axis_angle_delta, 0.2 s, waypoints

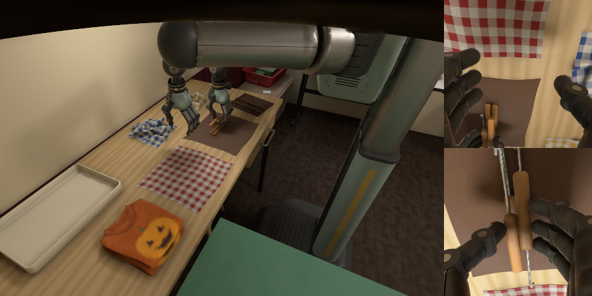R 499 -6 845, 1 -1 -100, -100 7 -1, 24, tips 0 -21 144, 23 20 147, 0 21 146, -23 22 146. L 555 206 915, 1 0 -100, 100 -1 1, 74, tips 0 47 145, 23 -45 147, 0 -45 147, -23 -45 147. Base. Camera 92 842 1446, 32 -70 -64, -91 -42 1

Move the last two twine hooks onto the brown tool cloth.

right position: 0.0 0.8 -0.7; rotation: 0.21 -0.92 0.33 0.2; gripper: 0.9; thumb: 0.0 0.9 -0.3; index: 0.0 -0.6 -0.2; middle: 0.0 -0.6 -0.2; ring: 0.0 -0.6 -0.2
left position: 0.0 0.0 0.0; gripper: 7.5; thumb: 0.0 0.0 0.0; index: 0.0 0.0 0.0; middle: 0.0 0.0 0.0; ring: 0.0 0.0 0.0
base: 0.0 0.0 0.0
